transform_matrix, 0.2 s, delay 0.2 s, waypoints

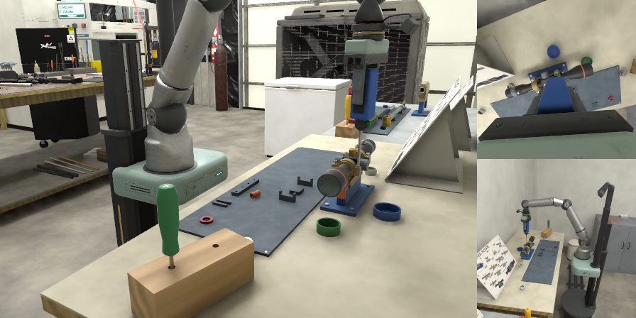R 601 0 257, 0 0 -100, -23 -97 0, 42. Base. Camera 785 -859 378, -48 82 -30, 87 50 -2
matrix: 0.973 -0.232 0.001 0.601 -0.232 -0.973 -0.003 0.000 0.001 0.003 -1.000 0.257; gripper: 0.042
base: 0.000 0.000 0.000

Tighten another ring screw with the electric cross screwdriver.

matrix: 0.972 -0.234 0.001 0.601 -0.234 -0.972 -0.003 0.000 0.002 0.003 -1.000 0.258; gripper: 0.001
